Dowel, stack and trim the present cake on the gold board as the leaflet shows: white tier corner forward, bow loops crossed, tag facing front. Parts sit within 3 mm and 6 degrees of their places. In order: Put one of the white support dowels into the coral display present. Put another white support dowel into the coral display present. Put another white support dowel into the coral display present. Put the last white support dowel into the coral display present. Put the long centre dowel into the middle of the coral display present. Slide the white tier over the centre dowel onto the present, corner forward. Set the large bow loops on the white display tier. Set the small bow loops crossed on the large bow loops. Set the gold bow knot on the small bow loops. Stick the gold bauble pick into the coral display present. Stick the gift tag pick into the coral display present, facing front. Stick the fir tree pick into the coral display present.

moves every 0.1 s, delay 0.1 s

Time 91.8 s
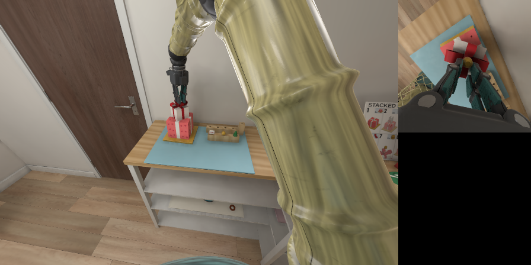C535 R472572428496600506582500557019e510482314

hold
hold
R500499500500500500508
hold
hold
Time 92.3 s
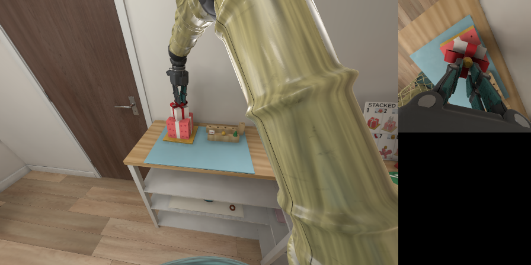C535 R472572428496600506582500557027e510482314

hold
hold
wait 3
R499495499
R500489499
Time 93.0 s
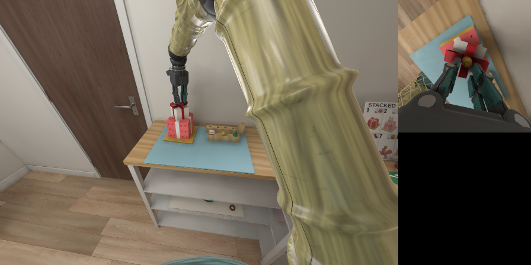C535 R472571428496600506582500557028e510482314

R503481499500501500500
R507478499
R517485497499502499500
R529495496499503499500
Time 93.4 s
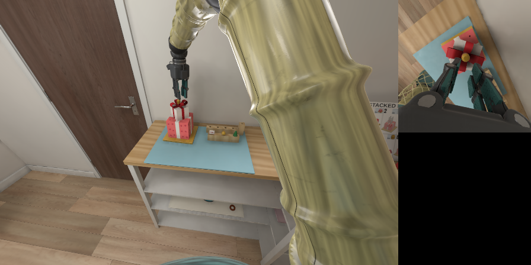C535 R476563427497600506583499555028e511480312

R539506494499504500500
R545513493499504500504e522489496
R547519493499504499500e522492499
R546523494499504499509e519494500
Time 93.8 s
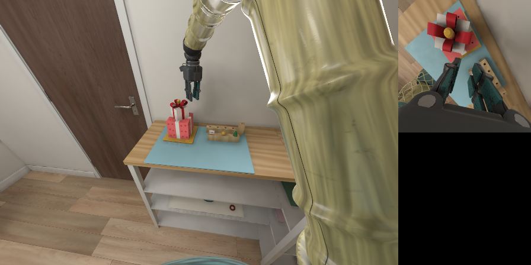C535 R495568425498600505587500550032e520475310

R543526494498504499500e517496502
R543527493498505499506e516498504
R542530493499505499500e515500505
R540533494499504499503e514502507
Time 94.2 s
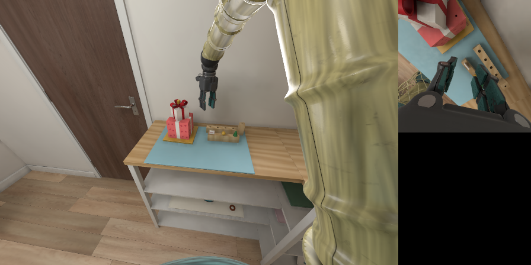C535 R514581422499600503590500544043e528474311

R537535494499504499500e510505510
R534537495499505499500e496508510
R527536496499504499500e492510512
R520534497499503499500e498510513
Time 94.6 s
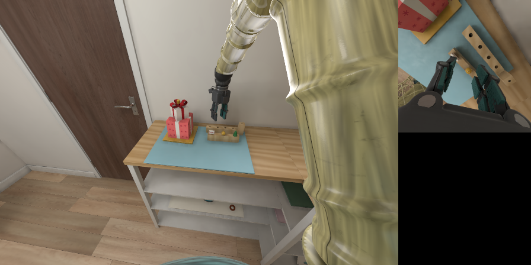C535 R529597420499600501593500538046e529477316

R514529497499503499500e501509512
R508523499500502499500e501508510
R503516499500501499500
R501510499500501499500
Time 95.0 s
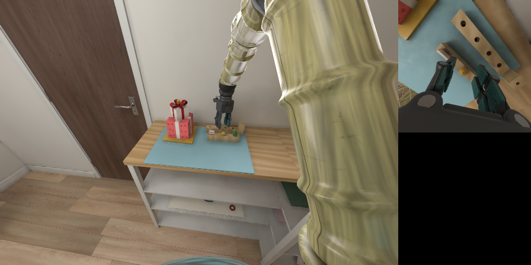C535 R533608419500600500594500535046e530481320

R501504500
hold
hold
hold
hold
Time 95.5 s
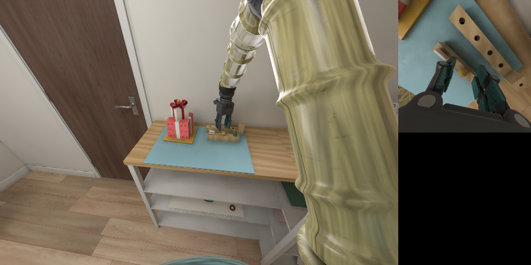C535 R533609419501600500594499534046e529481321

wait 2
R499504500
R499509500
R500515500
R500518500500500501500
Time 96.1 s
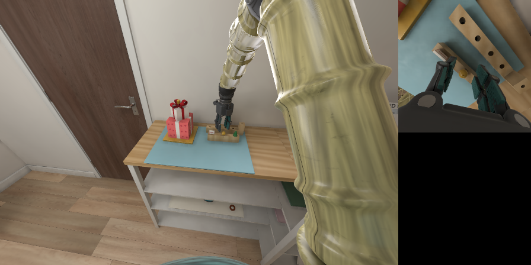C535 R533611419501600500594499535046e529483323

R500515499
R500509500
hold
hold
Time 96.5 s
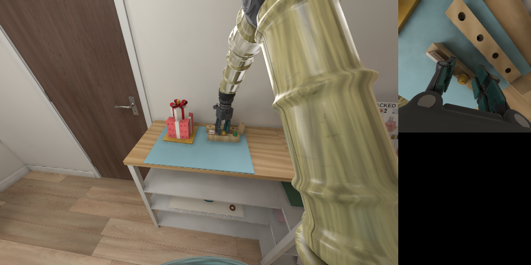C535 R533617419500600500594500535046e529485325

R500500499500500500475
hold
hold
hold
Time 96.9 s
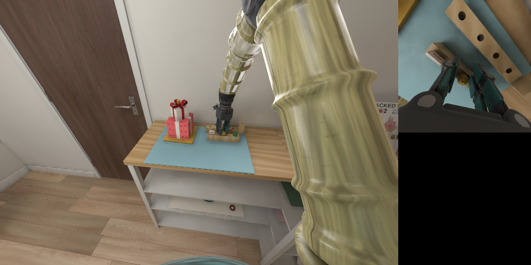C535 R533617419500600500594500535023e530485325

hold
hold
R499494500
R499487500
R500474500
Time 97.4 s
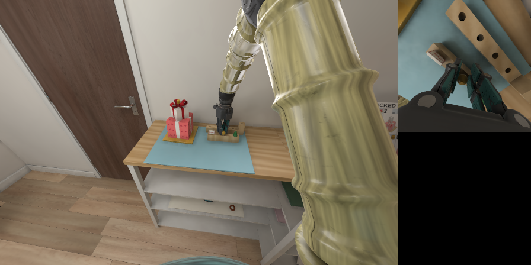C535 R533615419500600500594500535023e529484323

R500463500e503486484
R499454500500499500500e504484481
R497449500500497500500e503484479
R491448503500496500500e500486482
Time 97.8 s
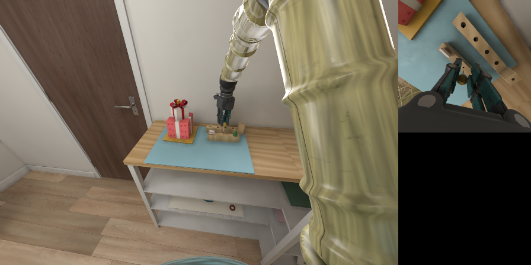C535 R533595419500600501593500536023e530477315

R484450507500496500500e496491487
R476455511499496500500e492497493
R469459515499496500500e489502498
R463465518500496500500e486506504
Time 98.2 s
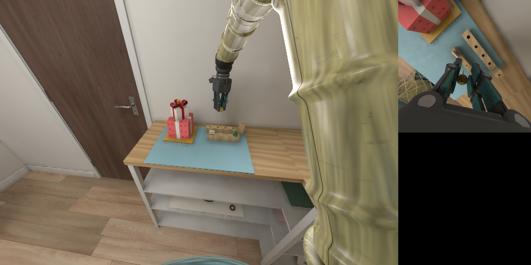C535 R523575424500600500591500542023e527474311

R459470519500497500500e484509508
R456475520500497500500e483513512
R455480521500496500500e483516515
R453484522500496500500e482520518
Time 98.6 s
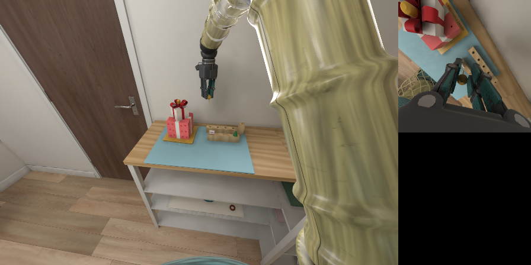C535 R504563432501600500588499547023e520480316

R452486522500496500500e482523521
R451490522500496500500
R450494523500496501500
R449499523500496501500
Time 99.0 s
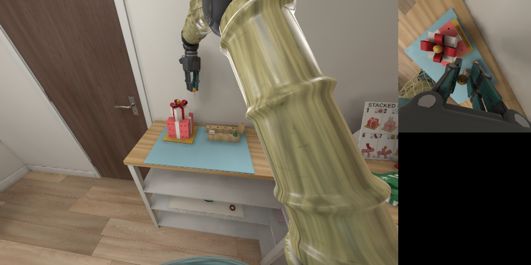C535 R483558442501600500585499552023e511492326

R450503522501496500500
R451509521501496500500
R453515518500496501500
R464523514500497501500
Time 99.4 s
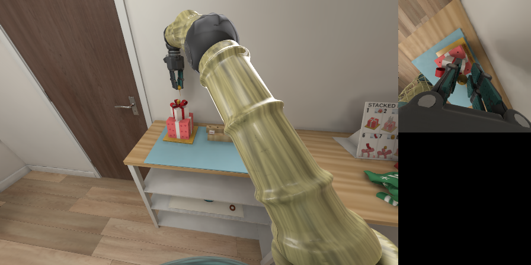C535 R462560451501600500582499557023e503512338

R475530508501497500500
R488534500501497500500
R497537494500497501500
R503533493500498501500
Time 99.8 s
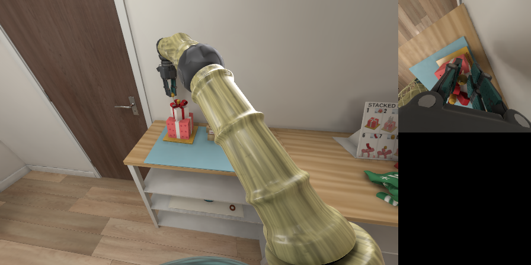C535 R455575452501600500579499561023e499517340

R505527494
R503517495501499500500
R501509496
R501504498500499500500
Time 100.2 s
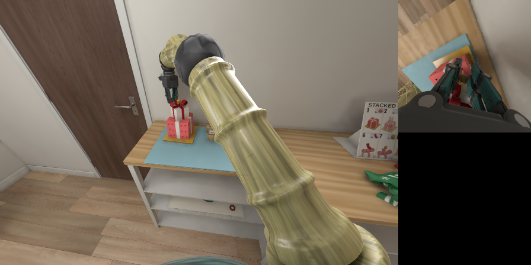C535 R457583450501600501578499562023e498513337

hold
hold
hold
hold
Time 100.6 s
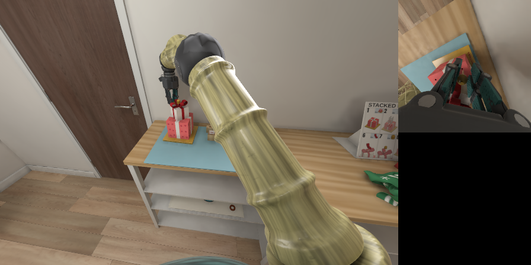C535 R457584450501600501578499563023e498513337

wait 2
R499502499
R498503498
R499505499
R500506500
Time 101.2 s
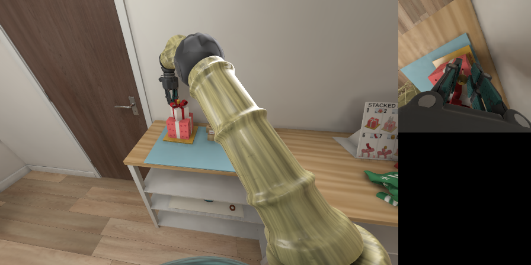C535 R456585449501600501578499563023e498513337

R500507500
R500508500
R500513499
R500518499
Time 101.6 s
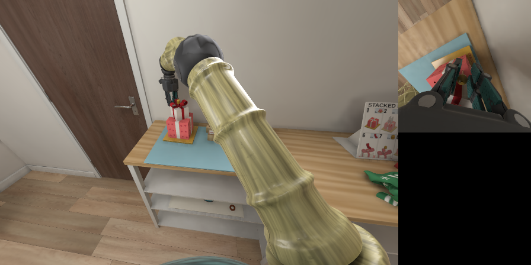C535 R456588449501600501578499563023e497514337

R500516500
R500512500
R500507500
R500504500
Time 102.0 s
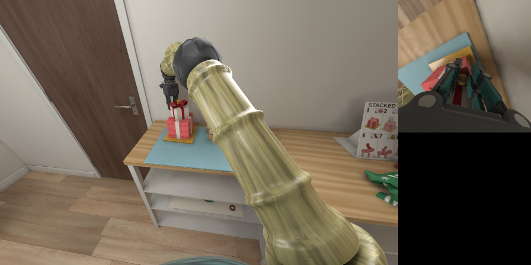C535 R456595449501600500578499563023e497516338

R500502500
hold
hold
hold
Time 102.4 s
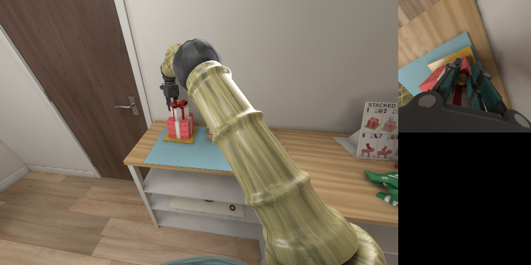C535 R456596449500600500578499563023e497516338

R500499500500500500519
hold
hold
hold
hold
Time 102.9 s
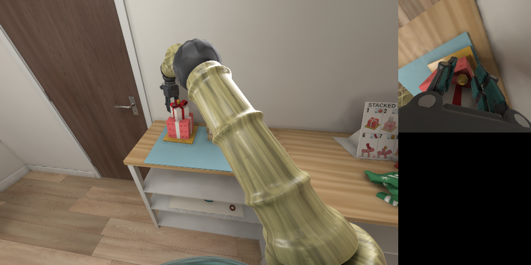C535 R456596449500600500578499563042e497516338

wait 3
R500494499
R500486500
R498475502500498500500
R496465505500495500500
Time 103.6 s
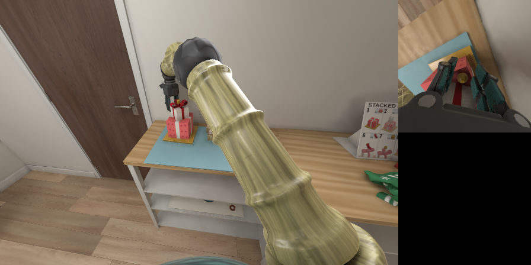C535 R456592450501600501578499563042e497515338

R494458509500493500500
R495455510500491500500
R501459505500491500500
R510466498500492500500
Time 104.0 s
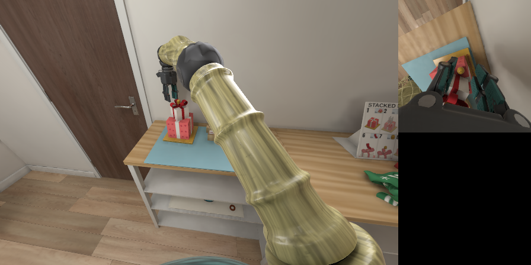C535 R454573453501600501570499571042e500518341

R523474487500492500500
R535483479500491500497e521450475
R543492473500490500500
R545501471499490500497
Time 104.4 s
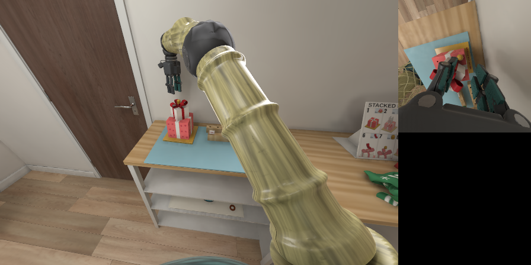C535 R466564447500600501560499580039e508499331

R544509471499490500500
R543514471500490500500
R542519471500490500500
R541522473499489499497
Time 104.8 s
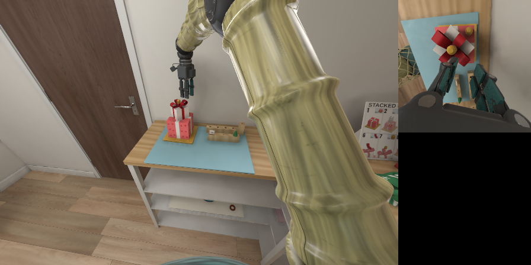C535 R486569434500600501547499588038e518483319

R538528475499489499500
R535533476499490500500
R532538478500490500500e525492497
R526542482500490500500e522497503
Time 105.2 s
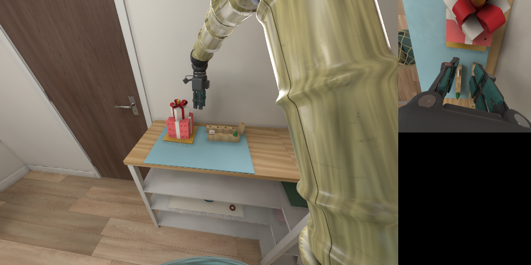C535 R502582423500600501532499595035e529477315

R518544488499490499500e515503509
R511541493499491499500
R505536496500493500500
R502528498500495500500
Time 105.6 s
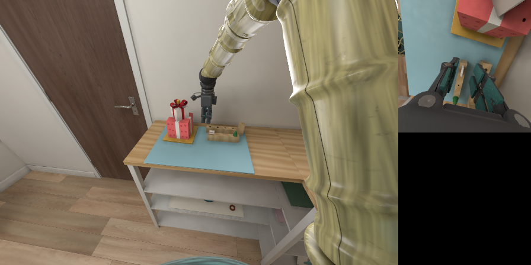C535 R509601418500600500518500598035e534479319

R501518499500497500500
R500511499500498500500
R500504500
hold
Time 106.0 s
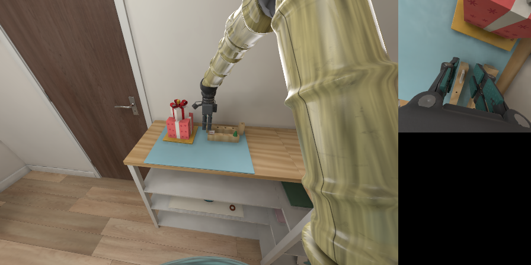C535 R510608417500600500513500599035e534481322

hold
hold
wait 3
R500505500
R501510500501499499500
